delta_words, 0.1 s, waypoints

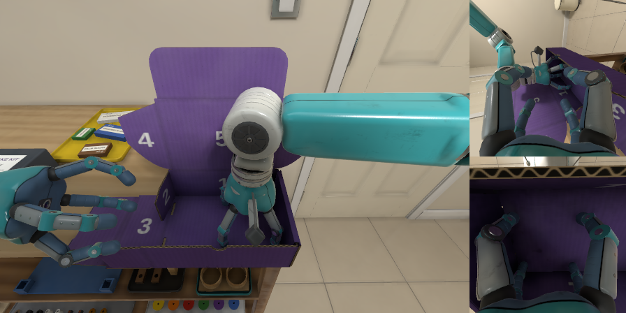R 25 335 206, 0 100 -1, -70 1 71, 110, tips 0 -61 123, 60 0 123, 0 63 123, -61 0 123. L -145 208 140, 96 29 5, -16 68 -71, 66, tips 0 40 123, 40 0 123, 0 -40 123, -40 0 123. Base. Head 0 40. Camera 349, 0 64 76, 100 0 0

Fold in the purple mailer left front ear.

R right 2 down 8 tipright 1 close 3t500500500i504500500m500496501r500500500 L left 17 down 10 near 13 ccw 1 open 3t500502500i502500500m500498500r500500500 B500500500
